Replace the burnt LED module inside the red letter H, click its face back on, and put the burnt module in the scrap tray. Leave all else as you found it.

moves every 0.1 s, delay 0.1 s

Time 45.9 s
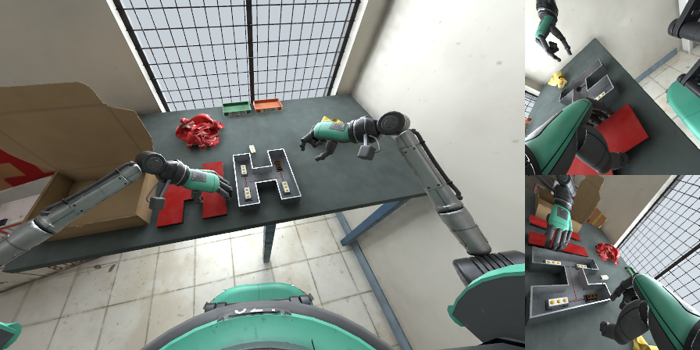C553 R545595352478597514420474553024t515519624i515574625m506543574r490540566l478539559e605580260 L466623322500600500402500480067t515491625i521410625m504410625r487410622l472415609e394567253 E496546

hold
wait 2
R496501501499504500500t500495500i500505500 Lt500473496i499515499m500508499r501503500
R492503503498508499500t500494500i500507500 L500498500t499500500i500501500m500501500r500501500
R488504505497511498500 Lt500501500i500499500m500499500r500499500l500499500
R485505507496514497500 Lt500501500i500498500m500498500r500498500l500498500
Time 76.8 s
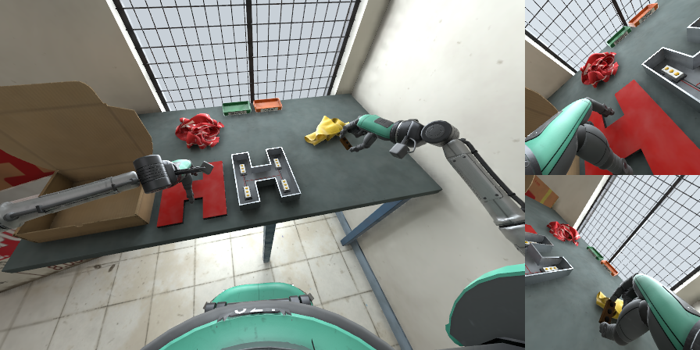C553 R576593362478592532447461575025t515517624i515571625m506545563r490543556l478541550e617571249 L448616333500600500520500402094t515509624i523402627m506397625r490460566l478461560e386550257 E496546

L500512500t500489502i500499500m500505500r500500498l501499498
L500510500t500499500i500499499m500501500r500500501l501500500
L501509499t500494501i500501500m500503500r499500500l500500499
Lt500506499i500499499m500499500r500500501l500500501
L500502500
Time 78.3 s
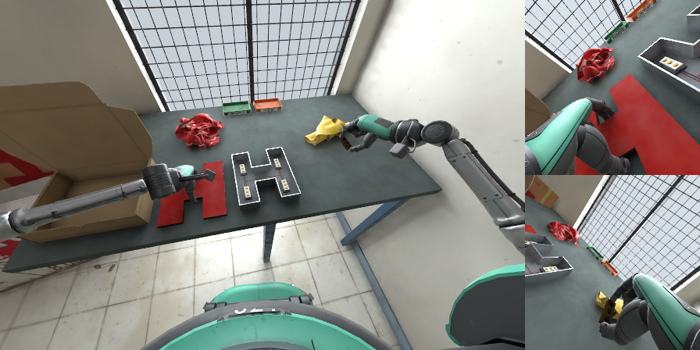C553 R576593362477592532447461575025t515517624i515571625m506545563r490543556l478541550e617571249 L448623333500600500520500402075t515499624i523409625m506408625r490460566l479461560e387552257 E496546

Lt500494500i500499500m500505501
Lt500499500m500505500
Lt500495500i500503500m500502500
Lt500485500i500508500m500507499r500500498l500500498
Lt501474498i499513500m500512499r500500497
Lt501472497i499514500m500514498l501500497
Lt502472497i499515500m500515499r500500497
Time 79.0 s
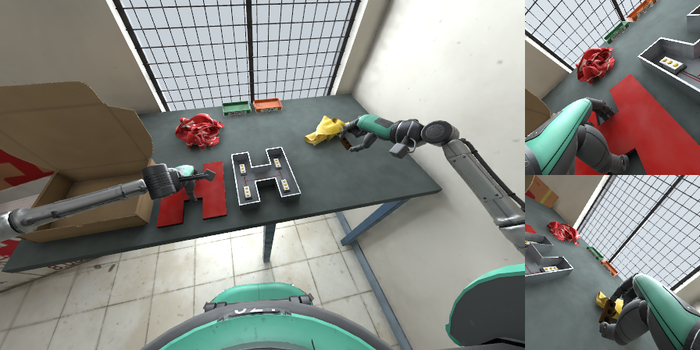C553 R576593362478592532447461575025t515517624i515571625m506545563r490543556l478541550e617571249 L448623333500600500520500402069t515494624i524411625m506410625r490460564l479461558e387552257 E496546

L500498500r500500497l501499497
L500489500t502472497
L500476500r500500497l500500498
L502462500l500500498e495484501
L507455501r500499497l500500498
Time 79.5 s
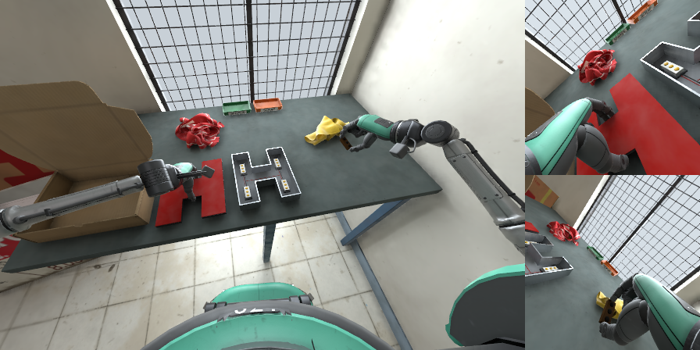C553 R577593362478592532447461575025t515517624i515571625m506545563r490543556l478541550e617571249 L448618333500600500520500402068t515494624i524411625m506411626r491460560l479460555e387551256 E496546

L524466505500500501500
L542484509500500502500r499499498l500499498
L551495512500500503500
L553499513500500503500e539514542
L553500511500499502500r500498499l500499499e543510539
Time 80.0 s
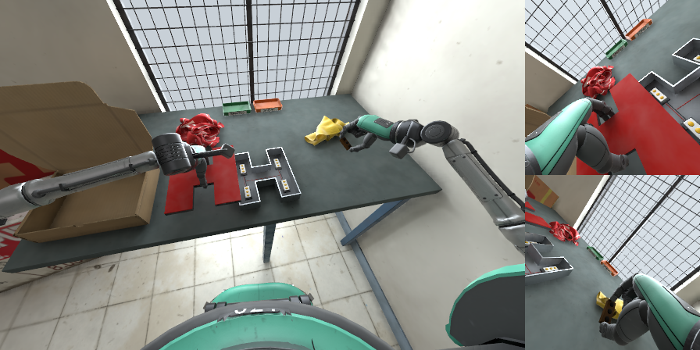C553 R576593362478592532447461575025t515517624i515571625m506545563r490543556l478541550e617571249 L463604337497600500520501402068t515494624i524412625m506411626r490459557l479459552e395552269 E496546

L552499511501499502500e545509534
L552499511501500502500e548508530
L552500511500500502500e549506527
L550499510500499502500e549503522
L546499509501499502500e546502517
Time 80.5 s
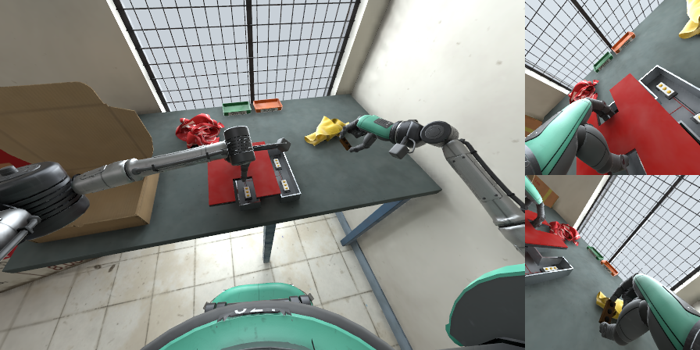C553 R576593363478592532447461575025t515517624i515571625m506545563r490543556l478541550e617571249 L492605343493600500521502402068t515494624i524412625m506411626r490457556l478458551e420556288 E496546

L536499507e536500511
L524500505501500501500
L511498503
L503499500
hold
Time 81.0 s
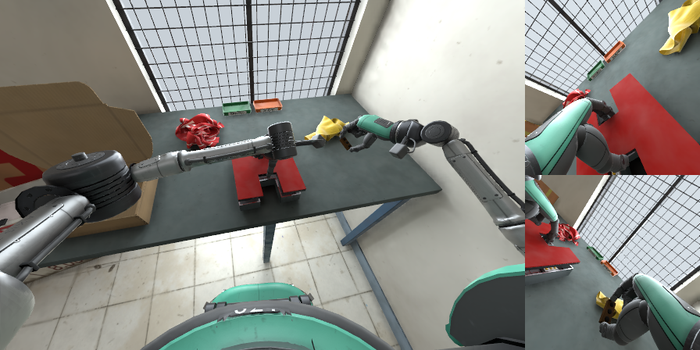C553 R576593362478592532447461575025t515517624i515571625m506545563r490543556l478541550e617571249 L508605347490600501522503403068t515494624i524412625m506411626r490457556l478458551e437557293 E496546

hold
L499501500500500501500
L500503500500500502500
L500508500
L500512500500501501500
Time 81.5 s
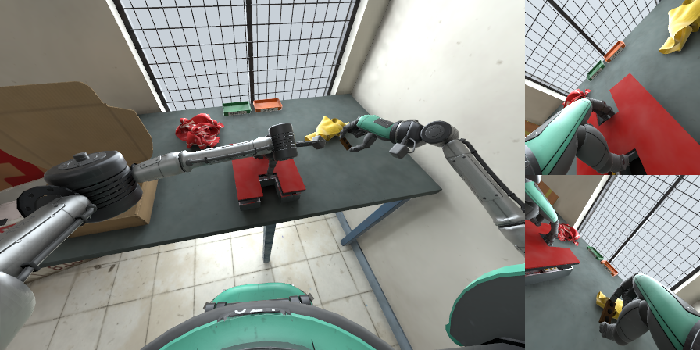C553 R576593362478592532447461575025t515517624i515571625m506545563r490543556l478541550e617571249 L508605347489599501522504403068t515494624i524412625m506411626r490457556l478458551e438557293 E496546

L500511500
L500508500500500501500
L499505500
L498502501
L496500502
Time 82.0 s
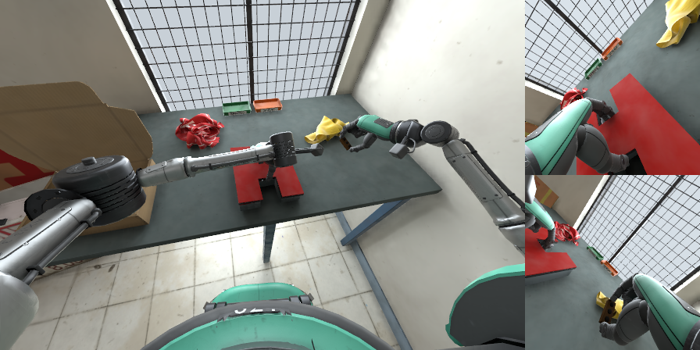C553 R576593362478592532447461575025t515517624i515571625m506545563r490543556l478541550e617571249 L508611347487599501522504402068t515494624i524412625m506411626r490457556l478458551e439559293 E496546

L496500502
L497500501500500499500
L497501501500500498500
L498502500500500497500
L498503500499500496500
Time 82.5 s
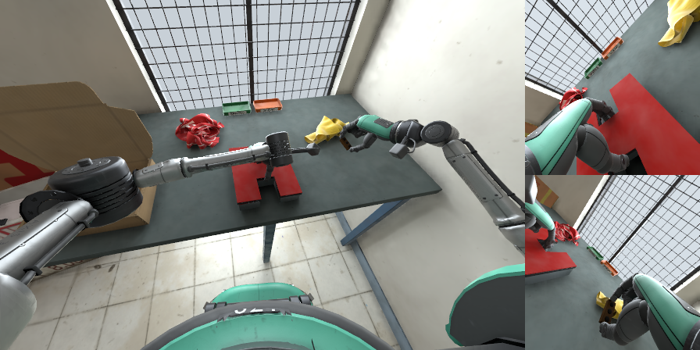C553 R576593362477592532447461575025t515517624i515571625m506545563r490543556l478541550e617571249 L506612348489599501522503402068t516494625i524412625m506412626r490457556l478458551e437559292 E496546

L498504500499500496500
L498504500500500496500
L499503500500500497500
L499502500500500498500
L500502500
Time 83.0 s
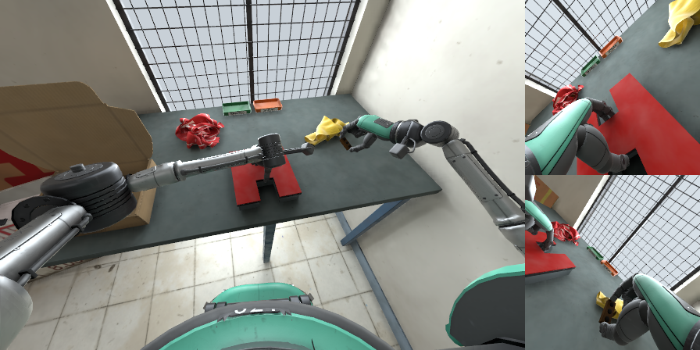C553 R576593362477592532447461575025t515517624i515571625m506545563r490543556l478541550e617571249 L506614348496600500522501402068t516494625i524412625m506412626r490457556l478458551e434561291 E496546

L500502500
hold
hold
hold
L500503500t502458491i498521498m499520495
L500506500t503449486i498526497m499525494
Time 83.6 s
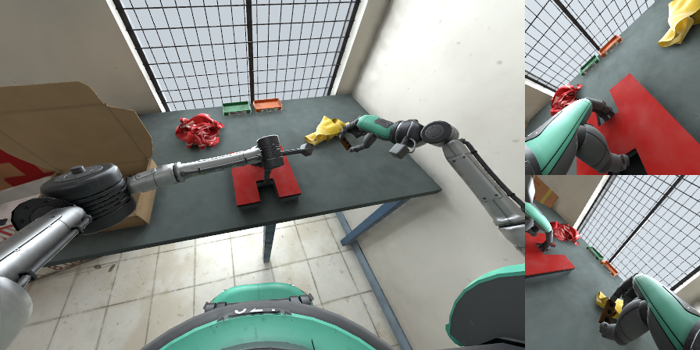C553 R576593362478592532447461575025t515517624i515571625m506545563r490543556l478541550e617571249 L506615348497600500522501402068t516494625i524412625m506412626r490457556l478458551e434561290 E496546

L499509499t504447485i498527497m499525494
L499511500m500525494
L499514500
L499517500e501503499
L499520499e501503498
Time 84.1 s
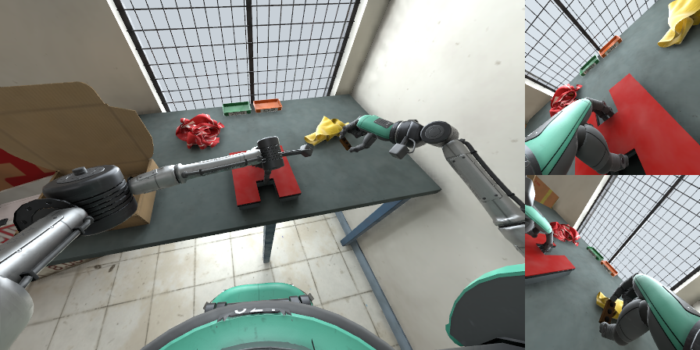C552 R576593363478592532447461575025t515517624i515571625m506545563r490543556l478541550e617571250 L506616349497600501522502402066t515494624i523412625m506412625r490457556l478458551e434562291 E496546

L498522500
hold
L498521499
hold
hold
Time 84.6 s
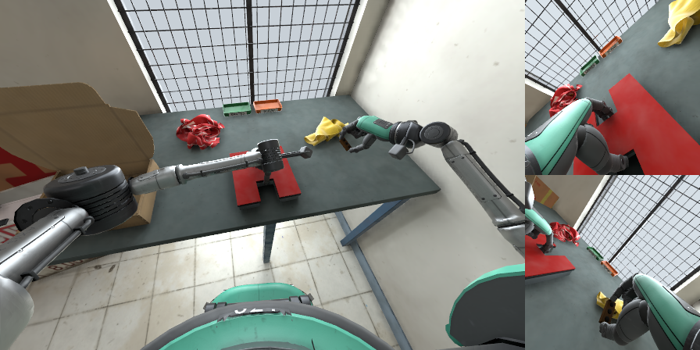C552 R576593363478592532447461575025t515517624i515571625m506545563r490543556l478541550e617571250 L506617350497600502522503402067t514495624i523413625m506413624r490457556l478458551e435562291 E496546

L499513499
L499507500
L500502500
L500497500
L500497500
L500497500
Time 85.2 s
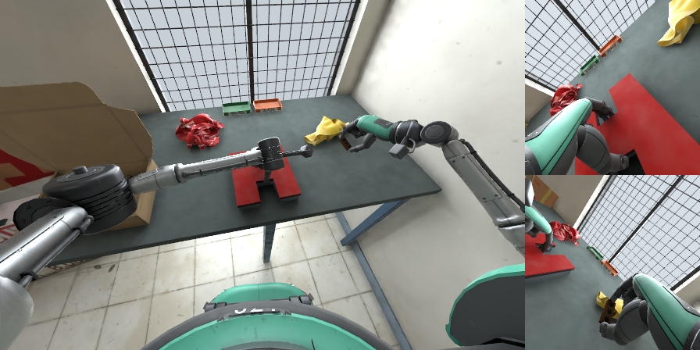C553 R576594363478592532447461575025t515517624i515571625m506545563r490543556l478541550e617571249 L506616348496600501522501402067t515495624i523413625m506413624r490457556l478458551e434562290 E496546

hold
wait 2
L500500500t501472497i499513500m500513499
L500501500t500499500i500500501m500501500
L500501500t500501500i500499500m500499500
R501500500 Lt500501500i500499500m500499500
